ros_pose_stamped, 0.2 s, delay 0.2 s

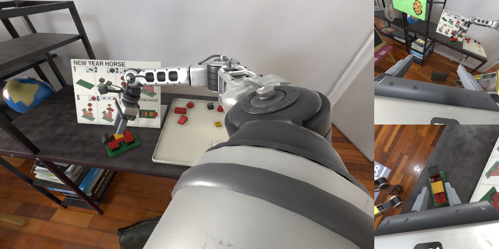R 522 -328 108, 27 45 -85, 86 -51 0, 42. L 318 401 276, 53 -78 -34, -82 -57 4, 110. Base. Head -62 43. Camera 80 -73 523, 35 -65 -68, -88 -48 0
right_pose: {position: {x: 0.5224, y: -0.3276, z: 0.1076}, orientation: {x: -0.836, y: -0.474, z: -0.239, w: 0.136}}
right_gripper: {position: 0.0417}
left_pose: {position: {x: 0.3185, y: 0.4014, z: 0.2757}, orientation: {x: 0.730, y: -0.368, z: 0.504, w: 0.280}}
left_gripper: {position: 0.1100}
base: {forward: 0.0000, left: 0.0000, turn_left: 0.000}
head: {pan: -1.074, tilt: 0.744}

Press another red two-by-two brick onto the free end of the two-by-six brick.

right_pose: {position: {x: 0.4698, y: -0.4140, z: 0.1297}, orientation: {x: -0.905, y: -0.325, z: -0.258, w: 0.092}}
left_pose: {position: {x: 0.3183, y: 0.4012, z: 0.2757}, orientation: {x: 0.730, y: -0.368, z: 0.504, w: 0.280}}
base: {forward: 0.0002, left: 0.0000, turn_left: 0.000}
